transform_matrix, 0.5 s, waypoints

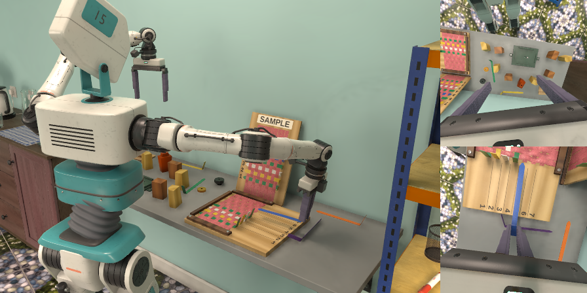R 298 -656 86, 4 15 -99, 97 -25 0, 15. L 504 65 407, 0 0 -100, 0 100 0, 128. Base. Camera -1012 -879 816, 87 36 -34, 38 -92 -1
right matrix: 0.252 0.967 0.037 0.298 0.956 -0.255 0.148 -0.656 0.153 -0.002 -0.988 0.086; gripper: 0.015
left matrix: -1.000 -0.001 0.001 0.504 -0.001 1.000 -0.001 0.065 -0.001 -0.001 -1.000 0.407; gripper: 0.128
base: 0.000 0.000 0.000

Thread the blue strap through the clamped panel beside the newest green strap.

right matrix: 0.277 0.960 0.042 0.296 0.949 -0.280 0.142 -0.661 0.148 0.000 -0.989 0.059; gripper: 0.010
left matrix: -1.000 -0.001 0.000 0.504 -0.001 1.000 0.000 0.066 0.000 0.000 -1.000 0.407
